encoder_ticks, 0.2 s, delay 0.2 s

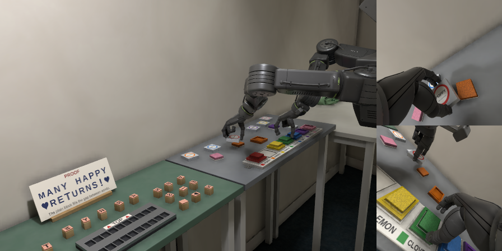R joints 103 16 -123 122 47 -73 120, 440 -12 51, 0 0 -100, 100 0 0, 52, tips 13 6 105, 20 71 105, 5 71 105, -8 34 51, -18 34 46. L joints 98 35 -119 99 51 -63 97, 589 161 58, 1 0 -100, -96 -28 -1, 48, tips 13 -8 105, 20 -69 105, 5 -69 105, -8 -34 50, -18 -34 45. Torso joints 711. Base. Camera -230 1364 555, 64 -71 -29, -75 -66 -5
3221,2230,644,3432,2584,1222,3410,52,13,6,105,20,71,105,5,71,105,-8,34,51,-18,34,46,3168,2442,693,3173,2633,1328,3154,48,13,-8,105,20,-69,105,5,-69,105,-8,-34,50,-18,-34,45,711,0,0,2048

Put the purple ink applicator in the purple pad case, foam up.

3250,2374,605,3380,2583,1333,3273,52,13,6,105,20,71,105,5,71,106,-8,35,54,-18,33,50,3219,2679,619,3481,2501,1329,3142,34,16,-52,90,18,-46,100,4,-45,97,-8,-35,47,-18,-36,43,712,0,0,2048
